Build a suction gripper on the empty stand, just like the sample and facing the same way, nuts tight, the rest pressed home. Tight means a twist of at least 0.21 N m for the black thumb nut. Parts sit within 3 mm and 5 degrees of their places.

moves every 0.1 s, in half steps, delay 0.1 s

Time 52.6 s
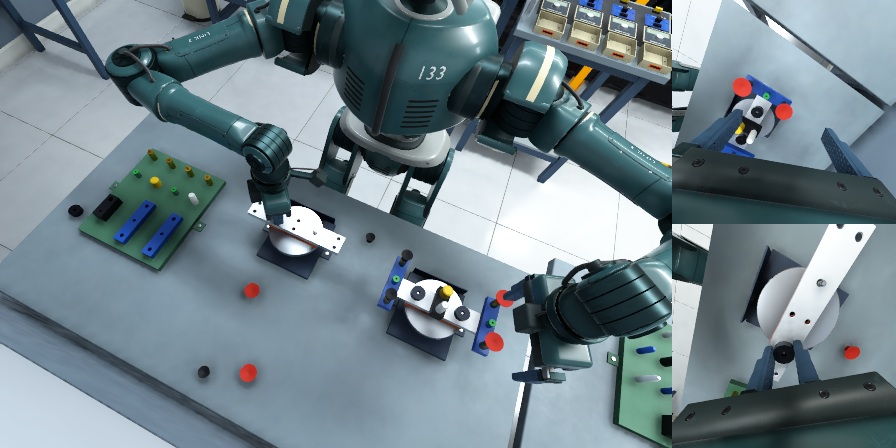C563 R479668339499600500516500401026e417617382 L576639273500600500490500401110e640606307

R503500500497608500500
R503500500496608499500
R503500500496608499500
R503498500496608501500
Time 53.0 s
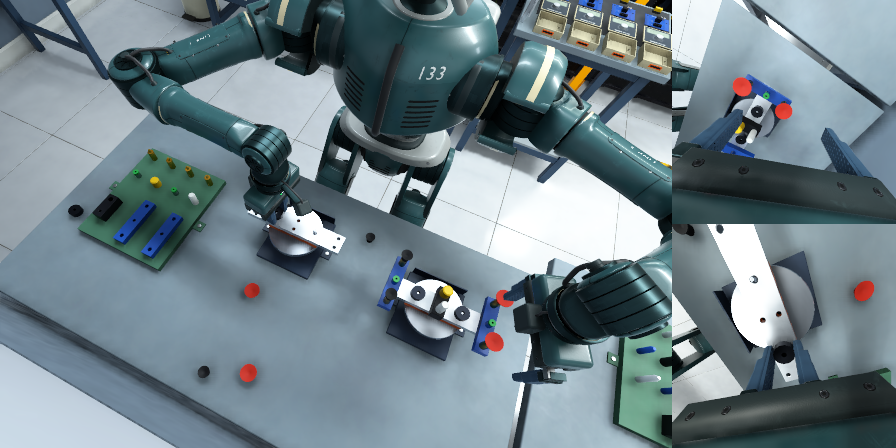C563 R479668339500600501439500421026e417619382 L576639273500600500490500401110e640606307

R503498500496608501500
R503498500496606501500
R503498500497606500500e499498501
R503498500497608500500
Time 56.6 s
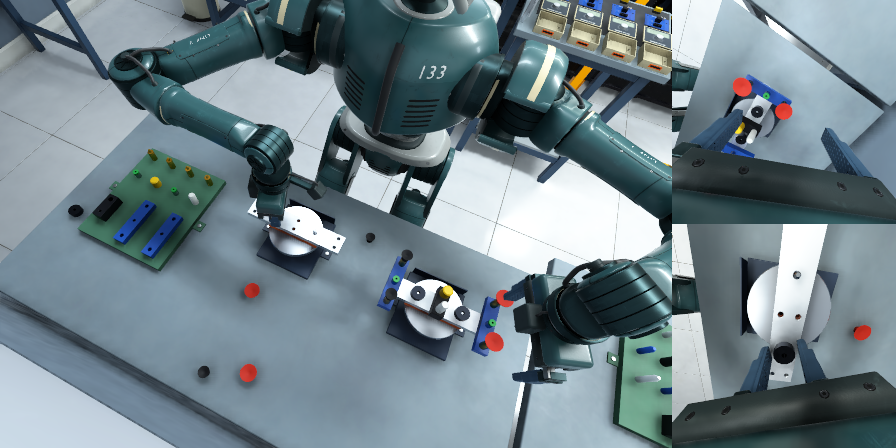C563 R479668339498600500505501400036e417619381 L576639273500600500490500401110e640606307

R500500500504396499500
R500500500501396499500
R500500500501396499500
R500500500503396500500
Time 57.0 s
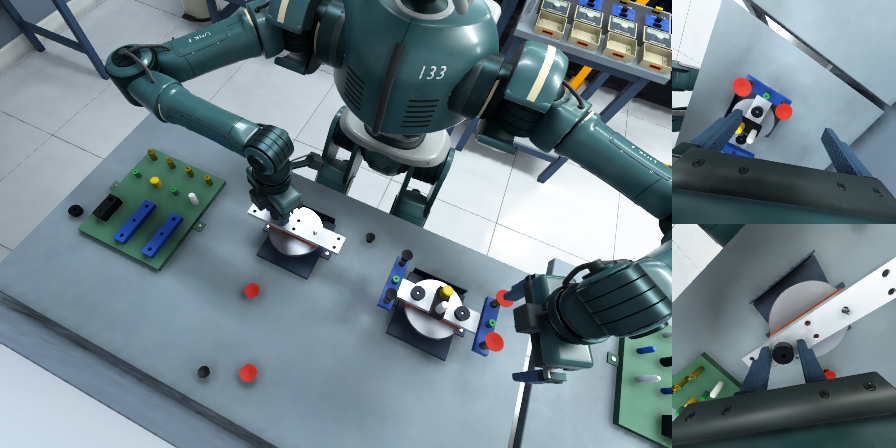C563 R479668339498600500575501434036e417617381 L576639273500600500490500401110e640606307

R500500500503410500479
R500500500500484500500
R500500500499564501500
R503500500497602500500
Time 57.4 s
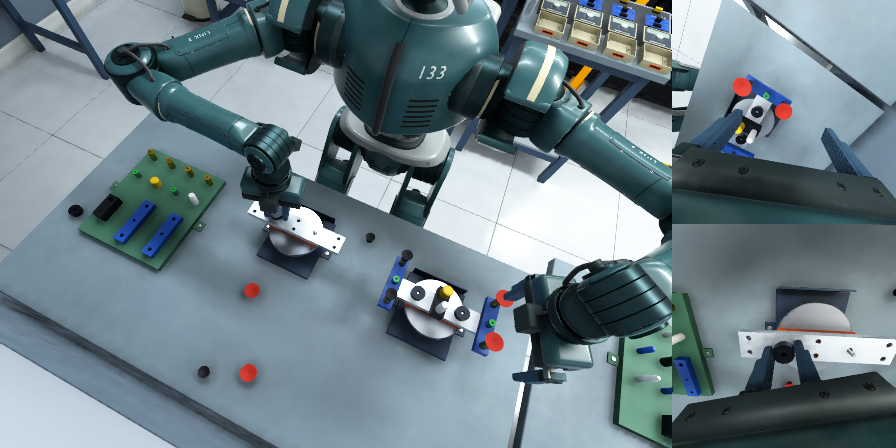C563 R479668339498600500598502479027e417616382 L576639273500600500490500401110e640606307

R503500500497610500500e501502499
R503500500497610500500
R503500500497610500500
R503500500497610500500
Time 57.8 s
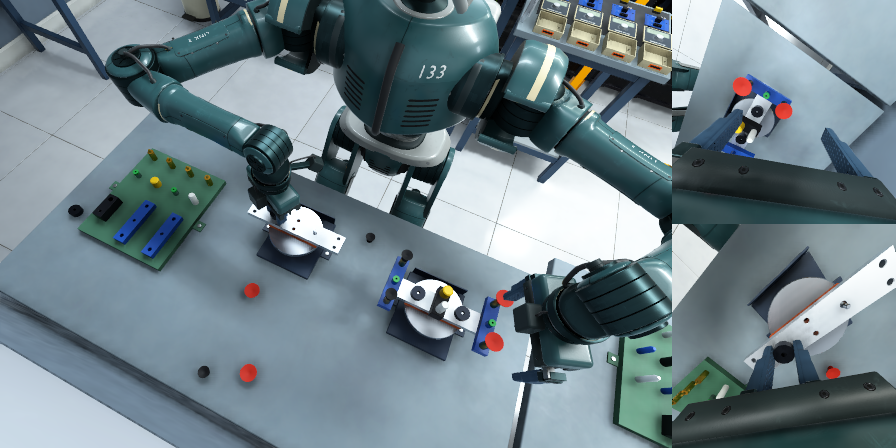C563 R479668339498600500554501416027e417617381 L576639273500600500490500401110e640606307

R503500500497608500500
R503498500497608500500
R503498500497610500500e500500500
R503498500497610500500
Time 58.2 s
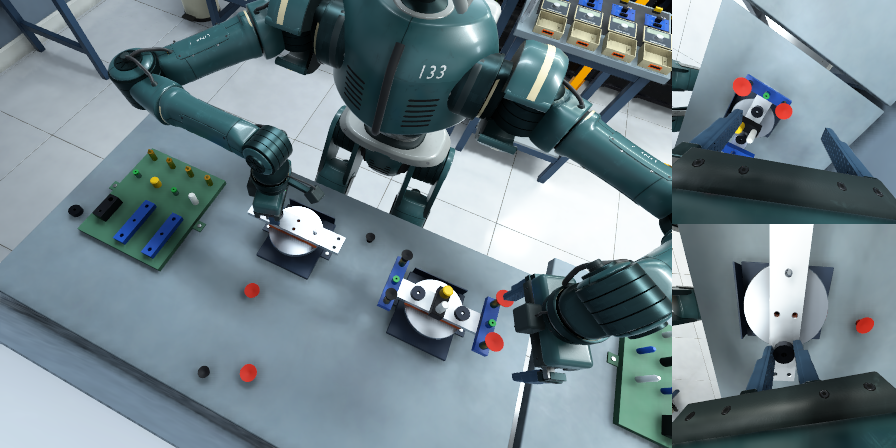C563 R479668339499600501476501403026e417619382 L576639273500600500490500401110e640606307

R503498500496608501500
R503498500496608501500
R503498500496610501500
R503498500496610501500
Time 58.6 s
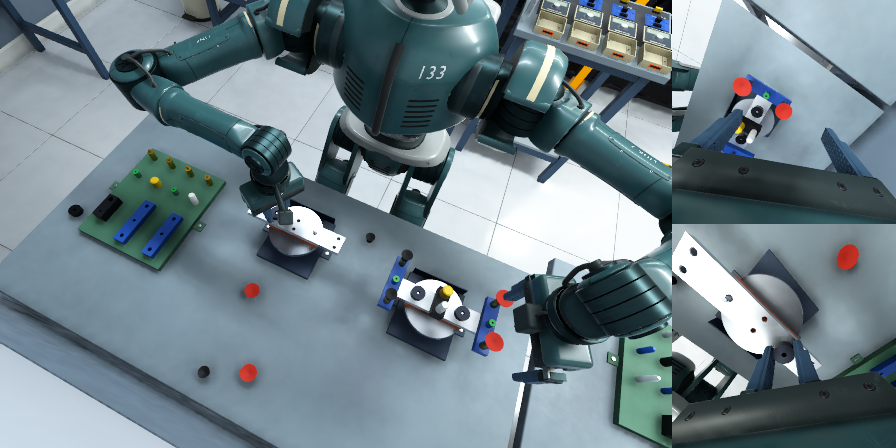C563 R479668339500600501408500461026e417621382 L576639273500600500490500401110e640606307

R503498500496610501500
R503498500496608501500e499498501
R503498500497608503500
R503498500499610501500
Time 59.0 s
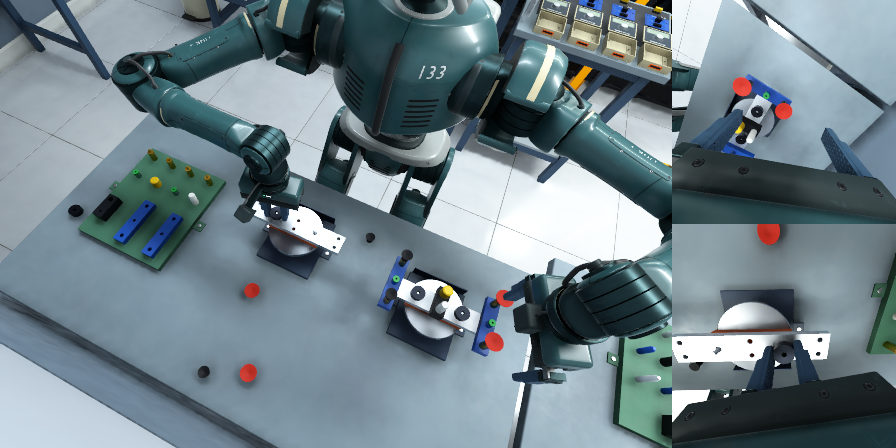C563 R479668339500600500405500531026e417621383 L576639273500600500490500401110e640606307

R503498500499610501500
R503498500496608501500
R503498500496608501500
R503498500497610500500
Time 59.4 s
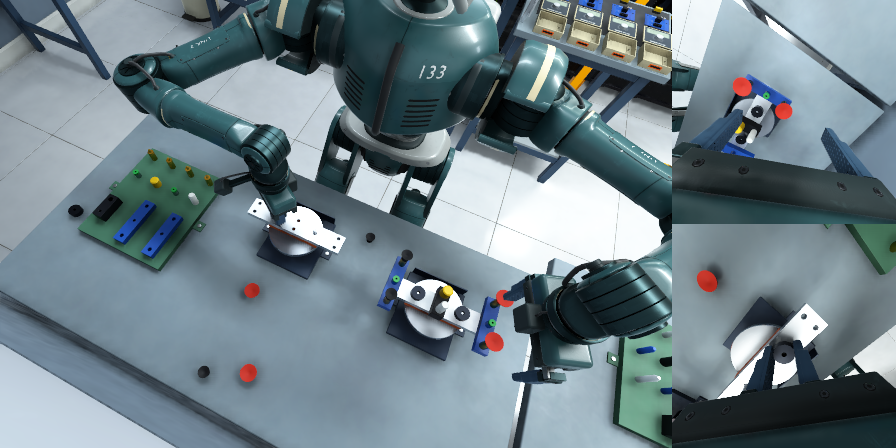C563 R479668339500600499458500591026e418623383 L576639273500600500490500401110e640606307

R503498500497602500500
R503498500497564500500
hold
hold
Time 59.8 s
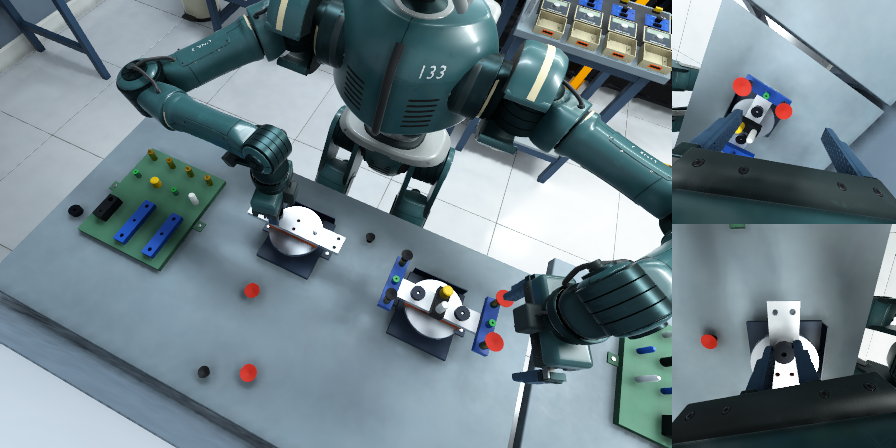C563 R479668339499600500524500597026e418625382 L576639273500600500490500401110e640606307

hold
R503498500499486499510
R503500500499466499500
R503500500500436500500e497488500
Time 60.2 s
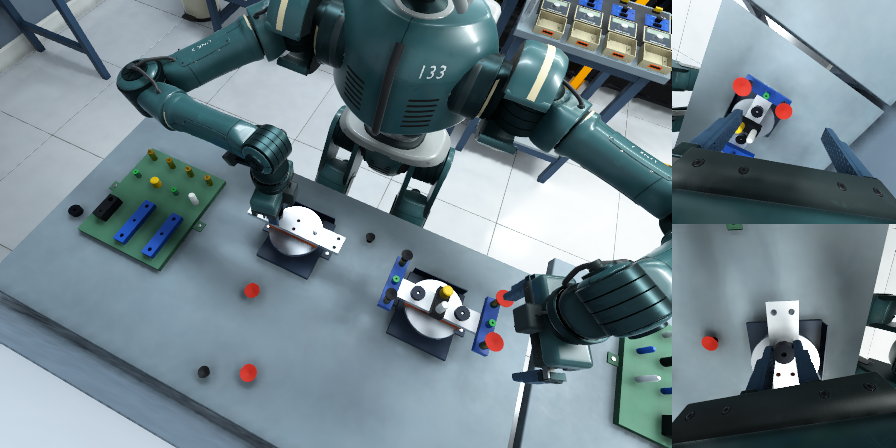C563 R479668339499600500521500598027e418625382 L576639273500600500490500401110e640606307

R500500500500410500500
R499500499501398499500
R500500500503396500500
R500500500503396500500
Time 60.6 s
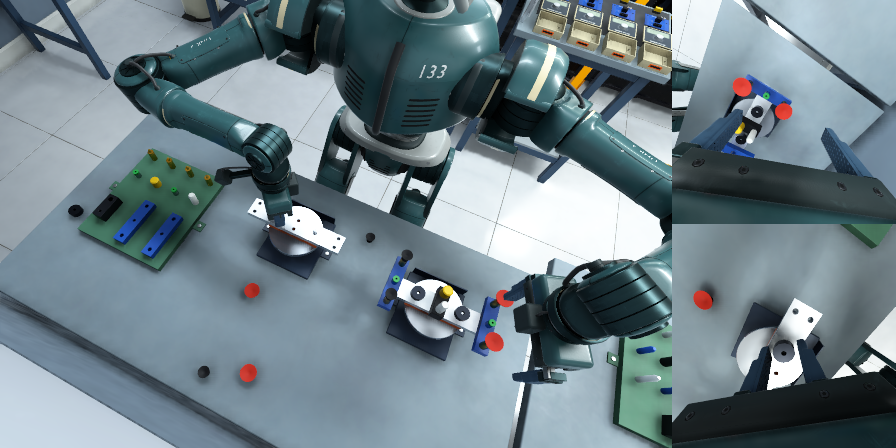C563 R479668339500600499461501592036e418623383 L576639273500600500490500401110e640606307

R500500500503394500500
R500500500501394499500
R500500500501396499500
R500500500503396500500
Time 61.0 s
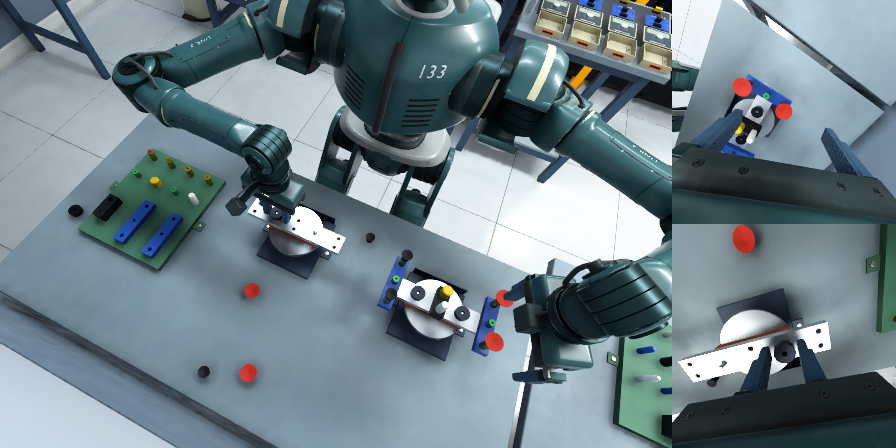C563 R479668339500600500407500536036e417622382 L576639273500600500490500401110e640606307

R500500500503396500500
R500500500501396499500e497486500
R500500500501396499500
R500498500503396500500
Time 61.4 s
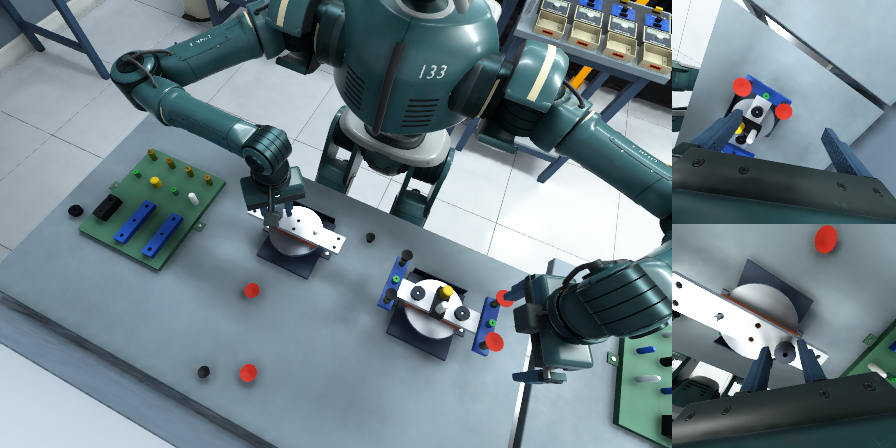C563 R479668339500600500409500459036e417620382 L576639273500600500490500401110e640606307

R500500500503394500500
R500500500501394499500
R500500500501396499500
R500500500503396500500
